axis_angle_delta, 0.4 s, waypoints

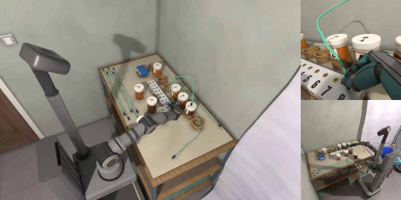R 645 324 77, -13 79 -60, 99 17 1, 0, tips 15 30 104, 14 45 105, 5 38 53. Base. Camera 58 -501 1187, 30 61 -73, 90 -43 0

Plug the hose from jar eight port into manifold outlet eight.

position: -0.2 -0.2 -1.2; rotation: -0.73 0.68 0.08 0.7; gripper: 0.0; thumb: 0.1 2.4 -1.1; index: 0.5 -2.3 -1.2; middle: 0.0 0.0 0.0
base: 0.0 0.0 0.0
